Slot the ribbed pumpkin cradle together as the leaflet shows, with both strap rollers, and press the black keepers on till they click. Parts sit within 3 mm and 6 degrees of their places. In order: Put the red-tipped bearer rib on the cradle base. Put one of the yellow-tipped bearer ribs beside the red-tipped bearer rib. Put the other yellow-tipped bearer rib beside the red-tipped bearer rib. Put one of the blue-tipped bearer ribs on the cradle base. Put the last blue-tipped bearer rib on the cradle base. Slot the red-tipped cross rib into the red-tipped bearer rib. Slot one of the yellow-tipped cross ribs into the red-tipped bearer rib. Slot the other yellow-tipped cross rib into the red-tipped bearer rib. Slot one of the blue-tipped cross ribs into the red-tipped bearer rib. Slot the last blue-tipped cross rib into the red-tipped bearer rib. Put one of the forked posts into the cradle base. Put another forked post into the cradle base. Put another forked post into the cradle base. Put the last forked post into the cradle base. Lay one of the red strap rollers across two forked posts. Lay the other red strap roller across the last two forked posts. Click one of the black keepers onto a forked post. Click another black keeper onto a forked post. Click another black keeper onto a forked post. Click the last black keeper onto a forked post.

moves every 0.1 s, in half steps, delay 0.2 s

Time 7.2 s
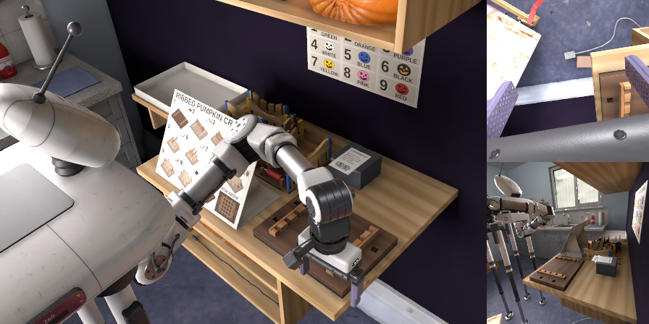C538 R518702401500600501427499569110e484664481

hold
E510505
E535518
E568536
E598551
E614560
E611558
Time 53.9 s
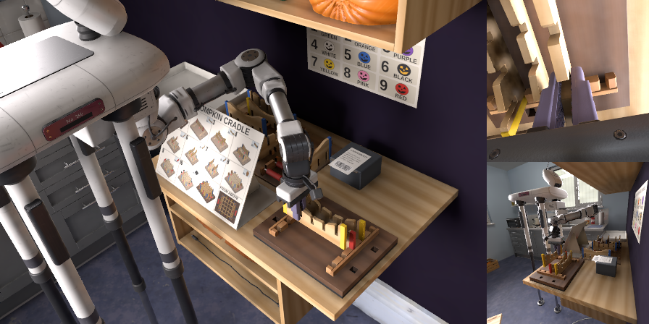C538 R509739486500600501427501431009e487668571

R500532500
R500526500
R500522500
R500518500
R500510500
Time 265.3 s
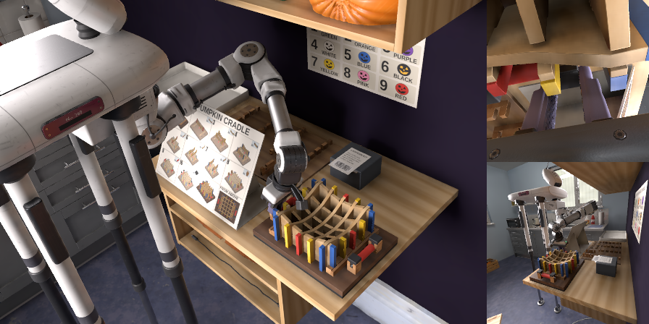C538 R493743501477594526427500432032e487659569

R501498498
R504482496
R510462489
R517438484
R522420478
R531412473497500496500
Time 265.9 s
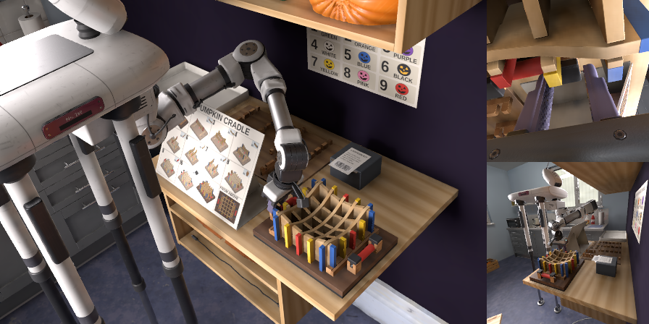C538 R495737500476594526427500432032e486656568

R543414468492500494500
R557420466486500488500
R571428466481500484500
R575436466480500481500
R572442467480500481500e500496496
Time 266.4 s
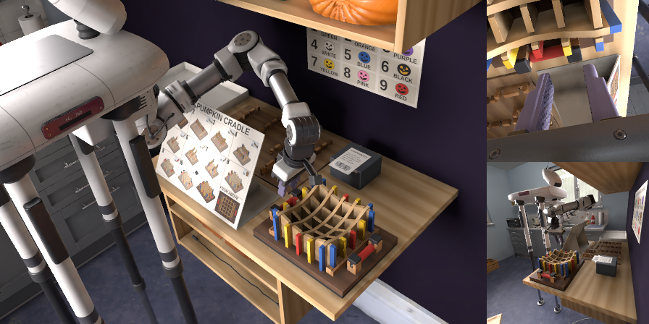C538 R507715492483597518427500432032e485648565

R563452471482500482500e509522500
R553462479485500486500e511528501
R537474485489500490500e507514499
R523484489495500493500
R512492495497500496500
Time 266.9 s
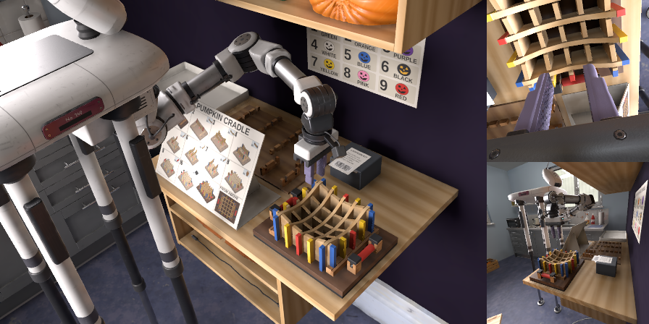C538 R523702485497600503427500432032e486650564

R505498498
hold
hold
hold
hold
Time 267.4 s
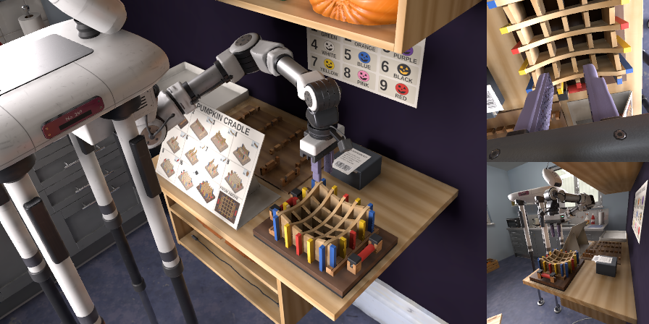C538 R526700484499600501427500432032e486650563

hold
hold
hold
hold
hold
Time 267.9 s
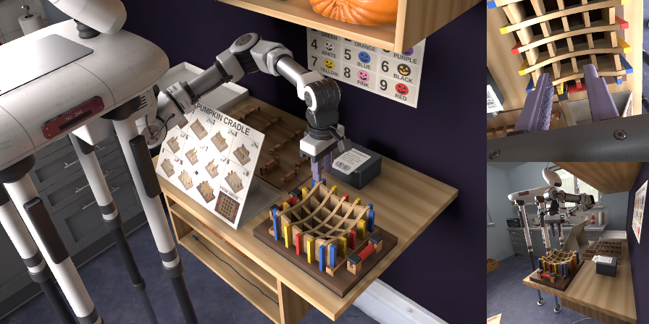C538 R526700484499600501427500432032e486650563

hold
hold
hold
hold
hold
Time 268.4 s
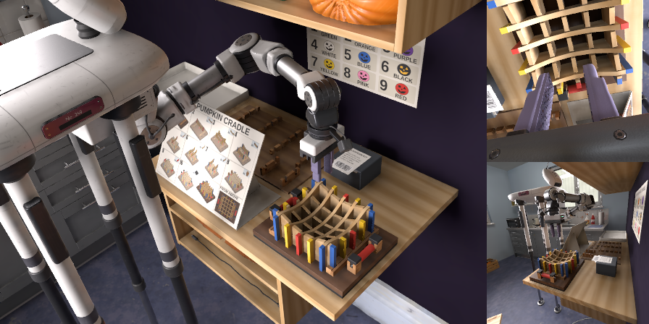C538 R526700484499600501427500432032e486650563

done
